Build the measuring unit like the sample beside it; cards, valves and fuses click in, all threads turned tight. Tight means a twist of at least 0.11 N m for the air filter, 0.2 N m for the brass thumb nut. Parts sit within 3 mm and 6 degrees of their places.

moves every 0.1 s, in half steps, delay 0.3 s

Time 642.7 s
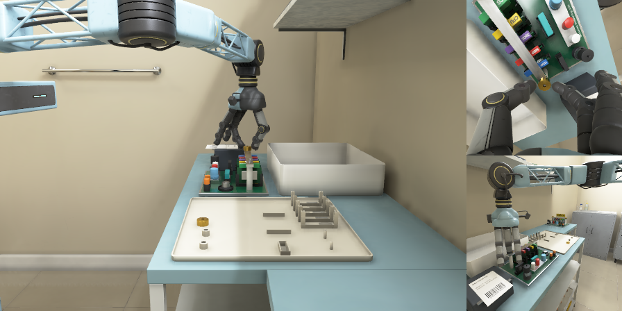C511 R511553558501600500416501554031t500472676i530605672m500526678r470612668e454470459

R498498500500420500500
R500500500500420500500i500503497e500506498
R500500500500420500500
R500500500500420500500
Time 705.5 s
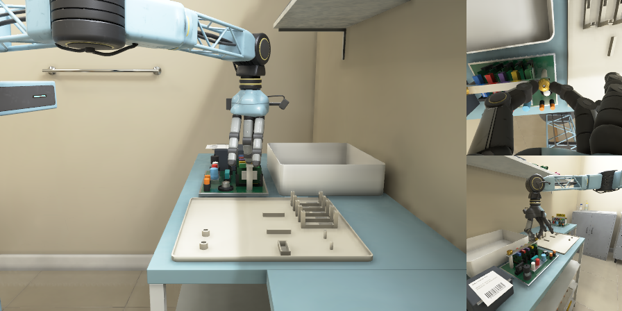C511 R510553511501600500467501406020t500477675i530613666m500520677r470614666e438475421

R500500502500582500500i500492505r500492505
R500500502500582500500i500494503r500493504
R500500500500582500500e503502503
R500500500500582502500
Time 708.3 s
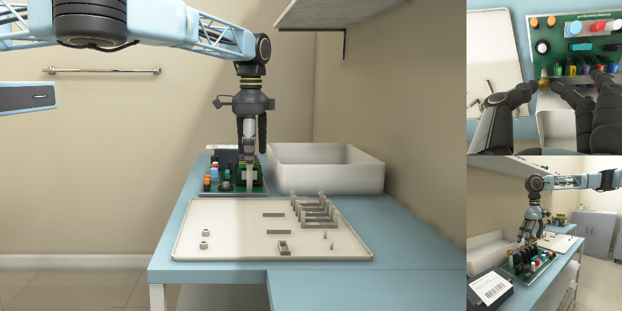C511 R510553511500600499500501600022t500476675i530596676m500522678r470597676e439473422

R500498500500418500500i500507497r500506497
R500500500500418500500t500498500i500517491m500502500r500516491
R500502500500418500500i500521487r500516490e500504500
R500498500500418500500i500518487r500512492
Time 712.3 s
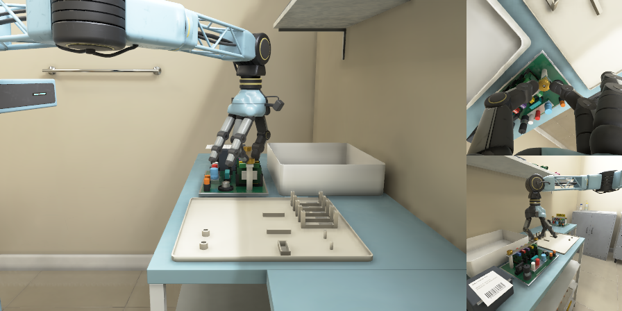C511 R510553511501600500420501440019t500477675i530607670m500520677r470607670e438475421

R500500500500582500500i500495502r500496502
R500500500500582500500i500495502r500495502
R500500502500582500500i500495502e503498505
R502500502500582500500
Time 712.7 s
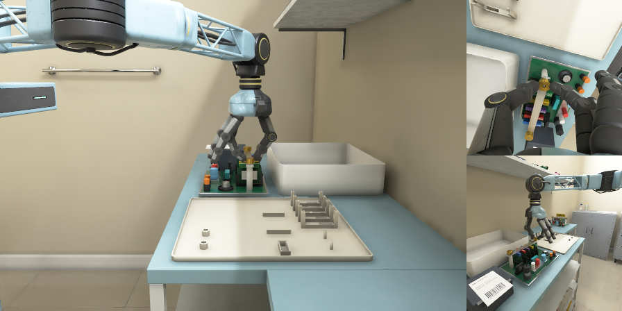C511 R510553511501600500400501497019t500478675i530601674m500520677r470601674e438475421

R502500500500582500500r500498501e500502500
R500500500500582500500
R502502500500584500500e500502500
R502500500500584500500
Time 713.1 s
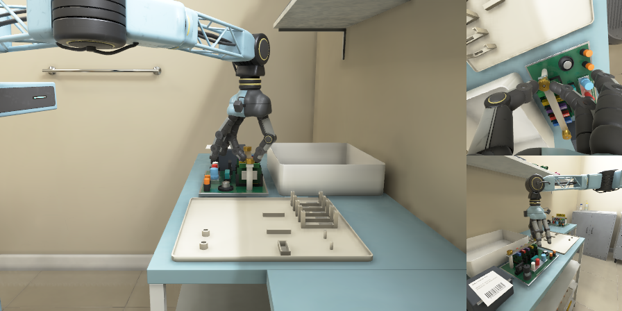C511 R510553511501600499413501549019t500478675i530596676m500520677r470596676e438474421

R502500500500582500500
R502500500500582500500e500504500
R502500500502580500500
R502502500502574500500
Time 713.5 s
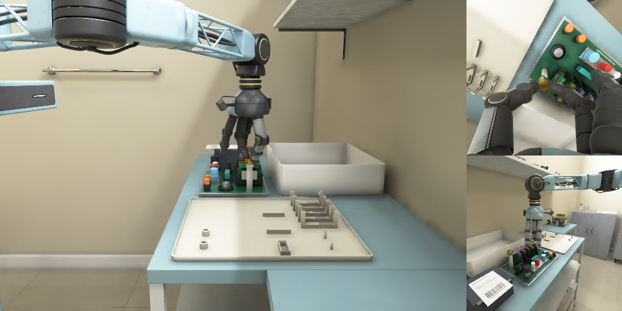C511 R510553511501600499465501594019t500478675i530595676m500520677r470595676e439474422

R500500500500558500500
R500500500500530500500
hold
hold
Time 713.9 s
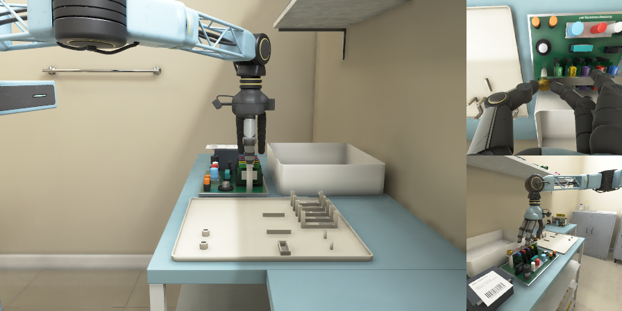C511 R510553511500600499521501598019t500478675i530595676m500520677r470595676e439474422

R502502500500498500500t500508498m500486495
R502500500500492500500t500503499m500494498
R500500500500472500500t500499500m500501500
R500498500500448500500e500504500
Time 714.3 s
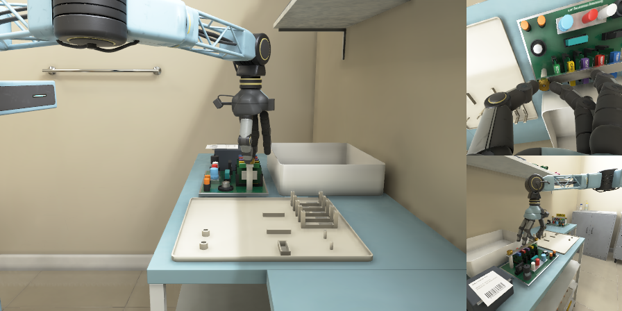C511 R510553511500600499529501596019t500478675i530595676m500520677r470595676e439473422

R500498500500430500500t500499500
R500500500500422500500t500499500m500501500
R500498500500418500500t500498500m500502500e500502500
R498500498500418500500t500497500m500503500
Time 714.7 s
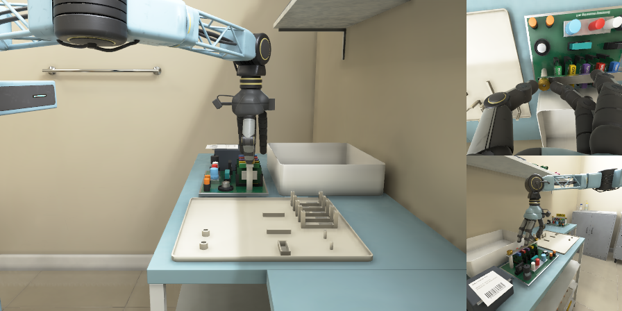C511 R510553511500600499509501600022t500477675i530595676m500522678r470595676e439474422

R500500498500418500500t500498500i500505497r500505497e500508498
R500498500500418500500t500498500i500515492m500502500r500516491
R500500500500418500500t500498500i500517490m500502500r500517491
R500500500500418500500i500520487r500516490e500502500
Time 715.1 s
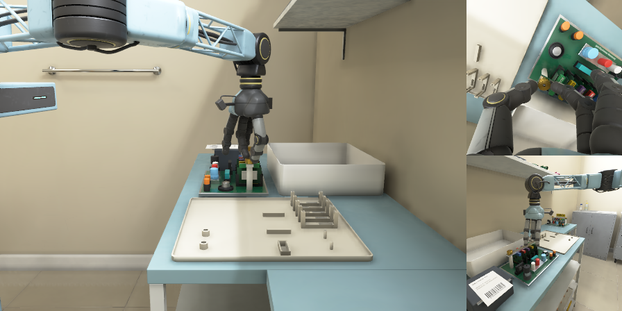C511 R510553511500600499444501583027t500474675i530595676m500524678r470595676e438474421

R500498500500418500500t500498501i500515489r500514489
R500500500500418500500i500509493r500511491
R500500500500418498500i500505496e500502500
R500500500500418498500r500504497
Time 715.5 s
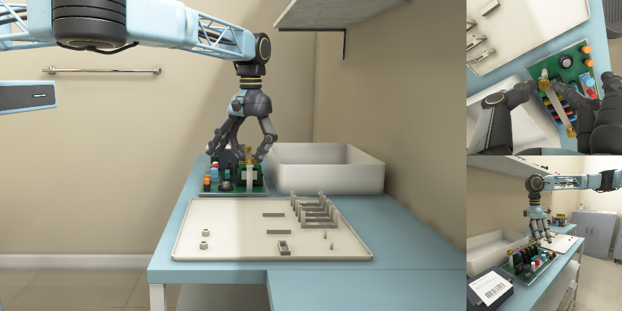C511 R510553511500600500409500542030t500473675i530613666m500526678r470613667e438475421

R500500500500418500500i500502498e500504500
R500498500500418500500
R498500500500418500500e500506498
R498500498500418500500
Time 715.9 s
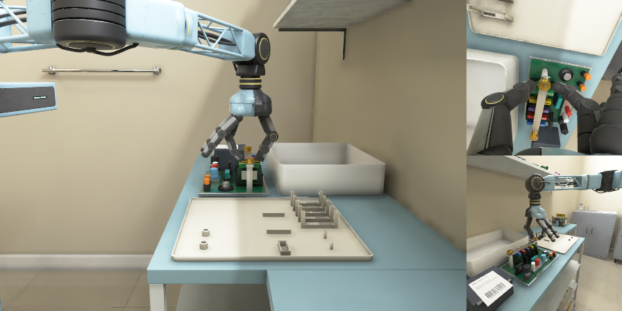C511 R510553511501600500403501474032t500471676i530624658m500526678r470624657e438475421

R500500498500418500500
R500502500500418500500e500504500
R500500500500418500500
R500500500500418500500
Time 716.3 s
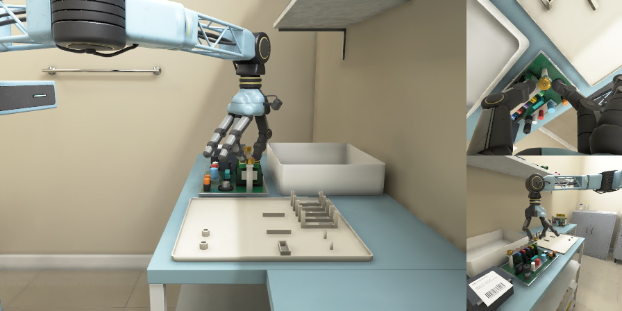C511 R510553511501600500436501423032t500471676i530624657m500526678r470625657e438475421

R500498500500422500500e500502500
R500500500500428500500
R500500500500442500500
R500500500500470500500
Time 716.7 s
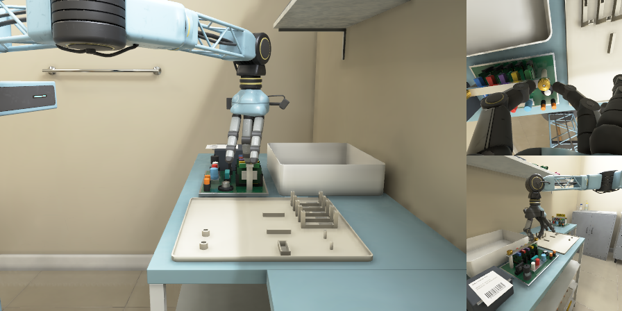C511 R510553511500600500485500401032t500471676i530624657m500526678r470625657e438475421

R500500500500492500500
hold
hold
R498500500500504500500t500503500m500498500
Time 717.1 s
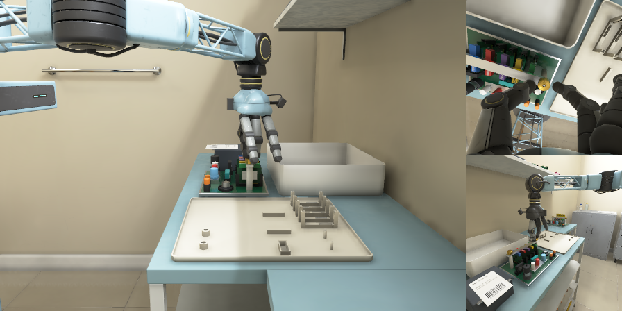C511 R510553511500600500527500404032t500471676i530624657m500526678r470625657e438475421

R498502500500506498500t500505500m500496500
Rt500505500
Rt500505500m500496500
Rt500505500m500496500
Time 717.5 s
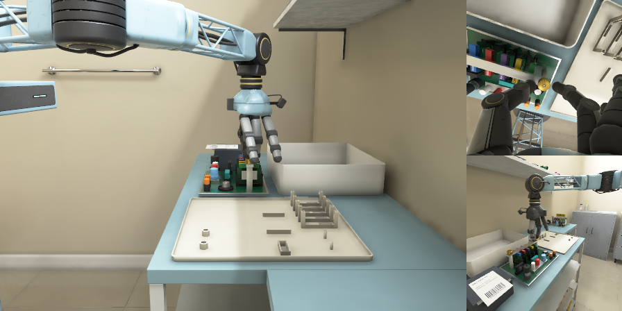C511 R510553511500600500525500403030t500472676i530624657m500525678r470625657e438475421

R502500500500504500500t500501500m500499500
R502500500500526500500t500504498i500499502m500494498r500498501e500506500
R500500500500550500500t500508497i500496504m500488496r500494505
R500500498500568500500t500512495i500493506m500483493r500493506
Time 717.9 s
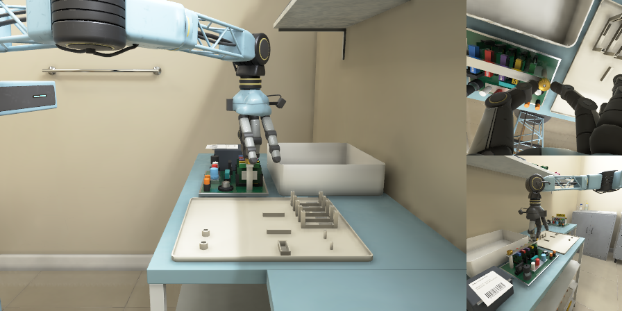C511 R510553511501600500523500403022t500476676i530624657m500522678r470625657e438475421

R500500498500578500500t500511496i500493506m500484494r500492506e500500500
R500500500500582500500t500512496i500492506m500484494r500492506
R500500500500584500500i500492506r500492506e500502500
R498500500500582500500i500492506r500492505
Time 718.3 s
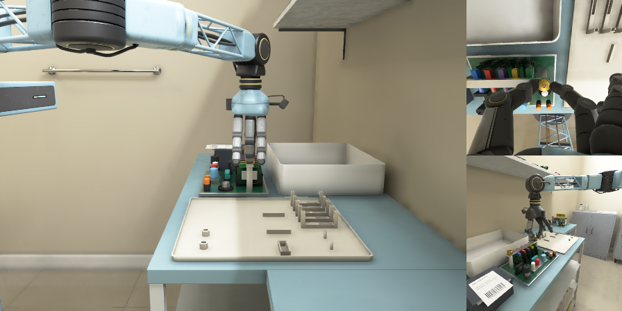C511 R510553511501600500484500401019t500477676i530620661m500520677r470619662e438475421

R500500500500582500500i500492505r500492505
R500500500500582500500i500492505r500492505e500502500
R500500500500582500500i500493504r500492505
R500500500500582500500i500493504r500492504
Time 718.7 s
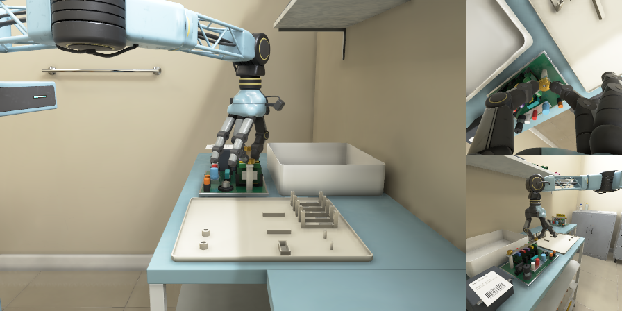C511 R510553511501600500430501429019t500478675i530610668m500520677r470608669e438476421

R500500500500582500500e500502500
R500500500500582500500
R500500500500582500500i500497501r500497501
R500500500500582500500e500502500
